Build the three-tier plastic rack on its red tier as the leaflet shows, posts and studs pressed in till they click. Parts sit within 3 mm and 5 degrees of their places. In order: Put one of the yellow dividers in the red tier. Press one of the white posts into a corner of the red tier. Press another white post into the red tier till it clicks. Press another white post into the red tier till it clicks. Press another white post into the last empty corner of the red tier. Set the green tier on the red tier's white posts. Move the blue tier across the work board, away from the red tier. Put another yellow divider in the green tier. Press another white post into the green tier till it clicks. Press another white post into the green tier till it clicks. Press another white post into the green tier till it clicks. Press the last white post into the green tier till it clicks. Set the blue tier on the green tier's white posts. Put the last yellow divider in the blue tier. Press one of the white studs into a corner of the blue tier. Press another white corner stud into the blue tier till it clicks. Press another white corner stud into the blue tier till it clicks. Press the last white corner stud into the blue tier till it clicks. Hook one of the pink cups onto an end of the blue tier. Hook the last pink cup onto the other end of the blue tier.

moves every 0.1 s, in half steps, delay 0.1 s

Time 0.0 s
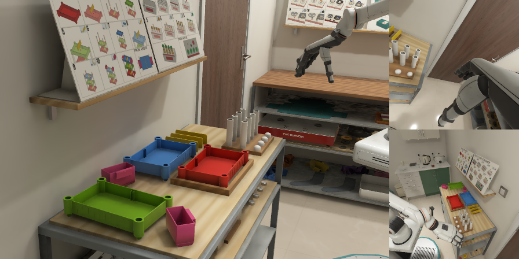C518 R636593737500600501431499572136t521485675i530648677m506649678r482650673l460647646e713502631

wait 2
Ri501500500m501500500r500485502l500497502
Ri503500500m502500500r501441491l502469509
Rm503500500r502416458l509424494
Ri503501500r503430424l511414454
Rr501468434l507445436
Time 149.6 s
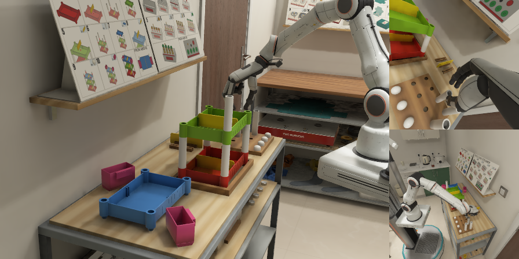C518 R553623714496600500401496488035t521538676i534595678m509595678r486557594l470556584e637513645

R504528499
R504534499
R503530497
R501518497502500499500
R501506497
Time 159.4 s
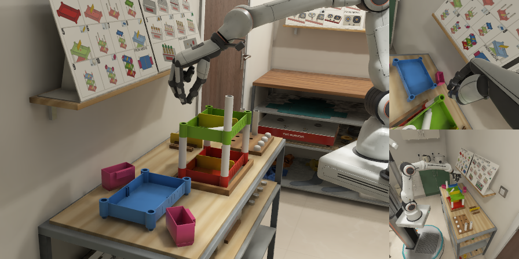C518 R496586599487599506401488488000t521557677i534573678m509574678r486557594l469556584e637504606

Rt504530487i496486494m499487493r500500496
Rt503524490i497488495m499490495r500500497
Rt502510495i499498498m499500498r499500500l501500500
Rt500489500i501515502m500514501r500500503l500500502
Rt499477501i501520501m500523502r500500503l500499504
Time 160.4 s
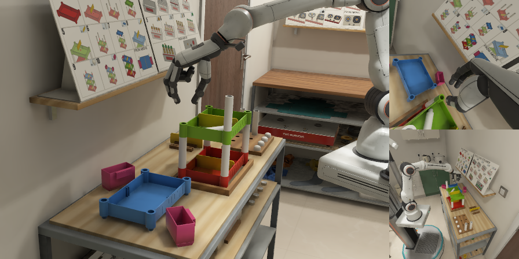C518 R496586599487599506401488488037t521537677i534595678m509596678r486557593l470555585e637504606

Rm500499500
Rt500501500
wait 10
Rt500493501i499509502m500494495
Rt500477503i496527503m499476477
Rt500459501i494538501m499470454
Rt500456497i491537497m500477442
Rt501469496i492526495m501490458
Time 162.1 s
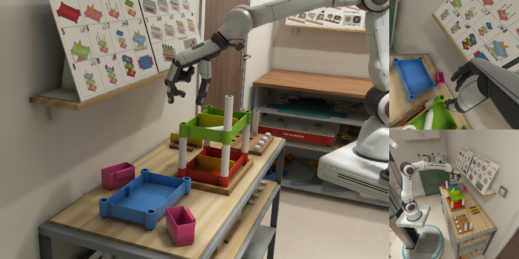C518 R496586599487599506401488488059t521516680i530621681m507570653r486557594l469555585e637504606

Ri494515496m501500477
Rm501500490
Rt500499500
hold
hold
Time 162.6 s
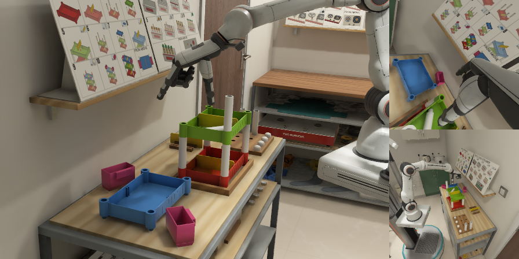C518 R496586599487599506401488488099t522484675i522649676m509562606r486557594l469555585e637504606

hold
hold
R503498501500506500500t500506501i500489502
R504498501497512499500t500512501i500483502
R504498501497516499500t500515501i500484501
R505498503497522499500t500511501i500488500
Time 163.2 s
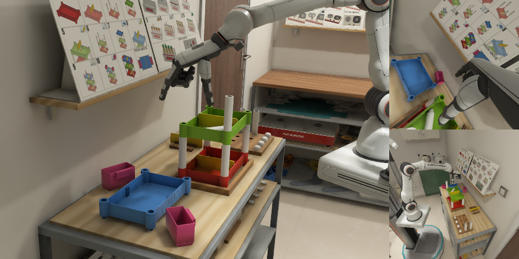C518 R496586599488599506401488492089t522489676i522638678m509562606r486557594l470555585e637504606

R505500503497524497500i500488500
R505500503497524497500i500488500
R503500503497524497500t500501498i500488500
R501498504497524497500t500507499i500488500
R501498502495524497500t500510500i500488500
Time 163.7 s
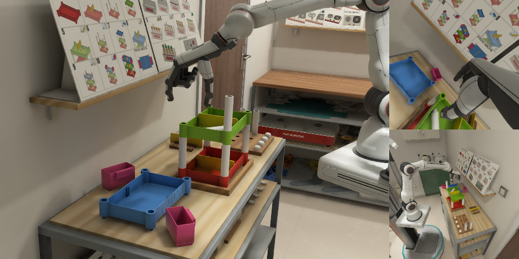C518 R496586599491600504402491515067t522501677i522617678m509562606r486557594l470555585e636504604

R501500502495524497500t500511500i500488500
R504500505497524499500t500511500i500488500
R508502506497524499500t500510500i500489500
R512502505496522499500t500511500i500495500
R514504506496522499500t500511500i500496500
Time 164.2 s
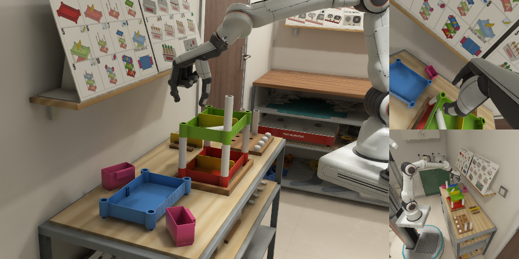C518 R497587600494600501408494538041t522517677i522599678m509561606r486557594l470555585e634505603

R519506507497524499500t500512500
R521508506497524499500t500512500
R523508505497524499500t500503499i500496499
R525508507497524499500t500513497i501486496m500500497r500500497l501501497
R527510506497524499500t499504500i499500500m499500500r499500500l501500500
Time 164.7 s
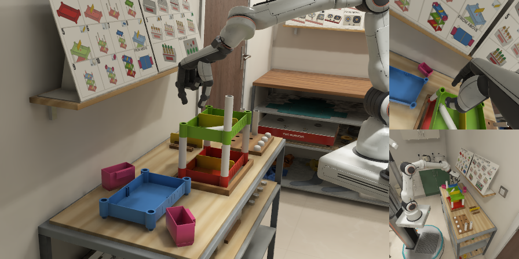C518 R501589601494600498418496558023t522533677i522595678m509561605r486557594l470555585e635504602

R528510508497524499500t500507499i500496499m500500499r500500499l500500499
R528510508497524499500t501514497i502490497m500500496r500501497l500501497
R530510507498524501500t500499501i500505501m500500501r500500501l500500501
R529512505498524501500
R529514505497524499500i498512503l500500502
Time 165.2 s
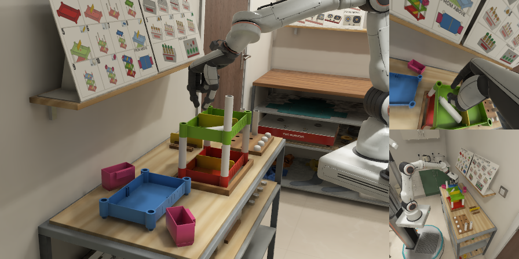C518 R508592603492600496434498575004t522547674i524583675m509561602r486558591l470556582e638504602

R530516507497524499500l500500501
R530516509498524501500t500499500
R530516507498522501500
R525520505497518499500l501500500
R515522501497512499500
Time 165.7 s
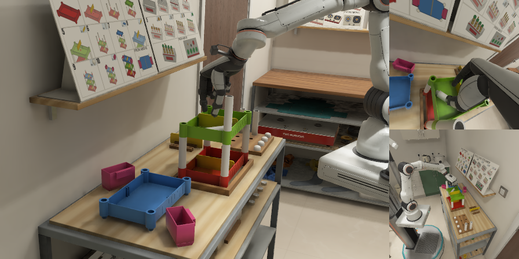C518 R516597604490599495453500588018t521538677i522595678m509562606r486557594l469555585e639503601

R507522502
R503512503
hold
R503498501
hold
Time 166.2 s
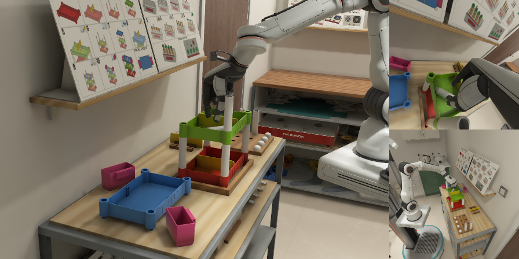C518 R518601605491599494458501591018t521538677i522595678m509562606r486557594l470556585e638504601

hold
R502514499501500502500
R502528499
R502540499
R503542501
R503538501
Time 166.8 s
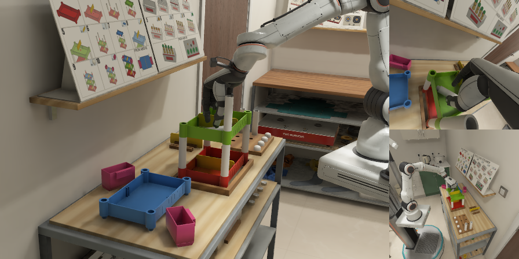C518 R517607604490599495458500591018t521538677i522595678m509562606r486557594l470556585e636504600

R503528501
R503514501
hold
hold
hold
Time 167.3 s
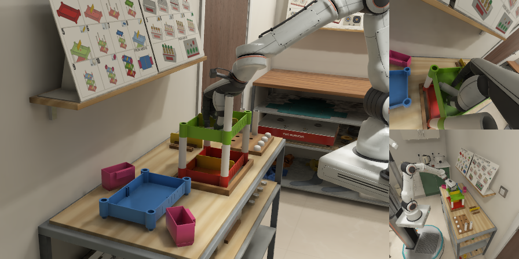C518 R517613604490599495458500591018t521538677i522594678m509562606r486557594l470556585e633505600

hold
hold
R503500501
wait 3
Ri499501500
Rt500506500i500495500
hold
Ri500495500
Rt500505500i500494500
Rt500504500i500494500
Rt500505500i500496500
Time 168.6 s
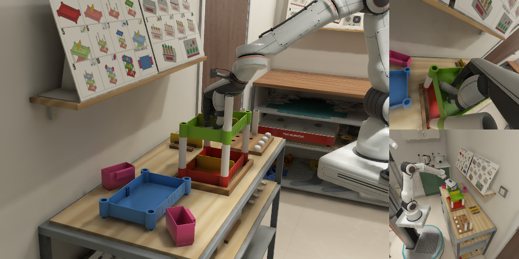C518 R517613605490599495458500591010t521544677i522590679m509561605r486557594l470556585e634505600

Rt500503499i500495498m500500499l500500499
Rt500507498i501491497m500500496r500501496l500500497
Rt501511496i502487496m500499495r500500496l501500496
Ri502489497m500500495r500500496l501501496
Rt501512497i502488497m500500495r500500496l501501496
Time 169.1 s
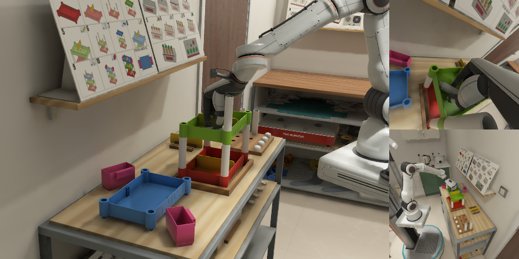C518 R518613604490599495458500591007t521546677i522588678m509562602r486557591l470556582e634505600

Rm500500495r500500496
Rm500500496r500501496l501501497
Rm500500496r500501496l500501497
Rm500500496r500501496l500501497
hold
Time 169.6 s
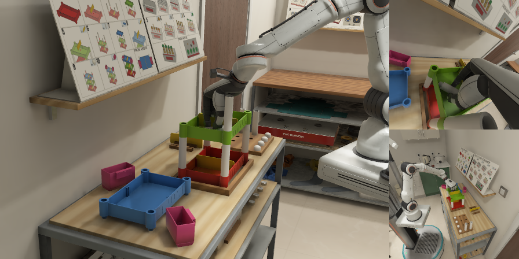C518 R518613605490599495458500591007t521546677i522588678m509562595r486558585l470557577e634505600

Rm500501496r499501497l500501497
hold
hold
Rm500501498r500502498l500501499
hold
hold
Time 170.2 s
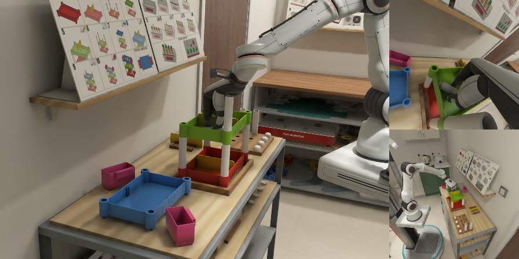C518 R518613604490599495458500591008t521546677i522588678m509563589r486560580l469559572e634505600

R500498500
R500494500
R503490501
R503484501
R503480501
R503478501
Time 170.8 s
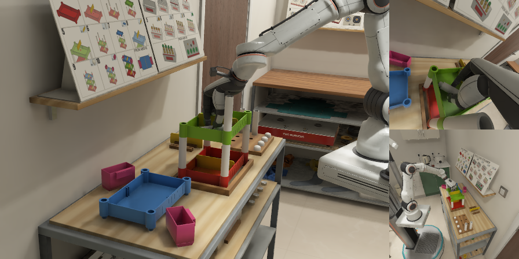C518 R517612604490599495458500591008t521546677i522588679m509564589r486560579l469560572e634505600

R503474501
R502468499
R502464499
R500464500
R501478502
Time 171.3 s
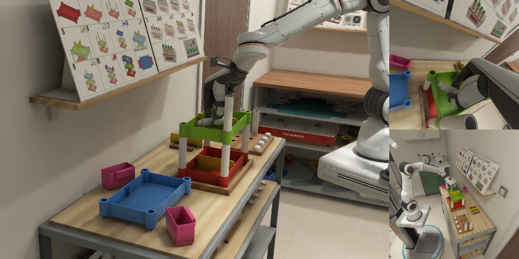C518 R518604604490599495458500591008t521546677i522588679m509564589r486560579l469560572e637504601

hold
hold
hold
hold
R503486501
R500474500
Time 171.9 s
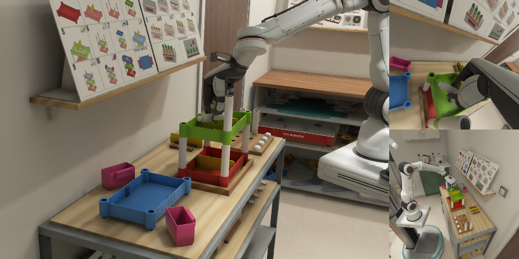C518 R517602604490599495458500591008t521546677i522588679m509564589r486560579l469560572e638504601

R493468498503496495500
R486474496506490487500
R475478493511484482500
R468478491512480479500
R467478490513478477500
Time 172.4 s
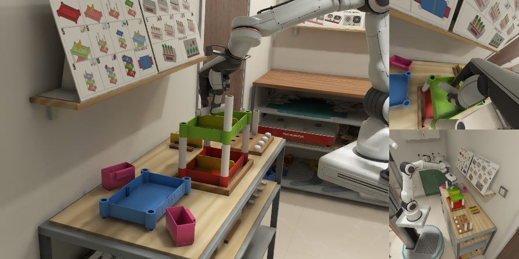C518 R514595604498600499452500587008t521546677i522588679m509564589r486560579l469560572e634505600

R469482489515478476500
R469484489518478477500
R471486488519480479500
R475486489519480479500
R478488490520480479500
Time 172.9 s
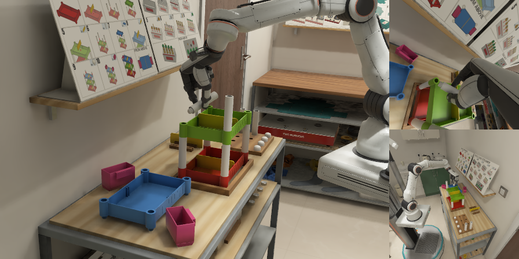C518 R506590602519597516435500576008t521546677i522588679m509564589r486560579l469560572e619512595

R480490492521482481500
R484494490524482482500
R489496493525484481500
R493498492525484481500
R496500493525484481500
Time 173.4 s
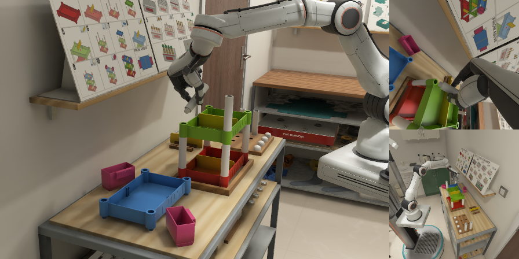C518 R502587601533585540423500564008t521546677i522588679m509564589r486560579l469560572e607521589

R498502494527484481500
R499504496528486483500
R501504496528484483500
R500504494527482485500
R498506494527482487500
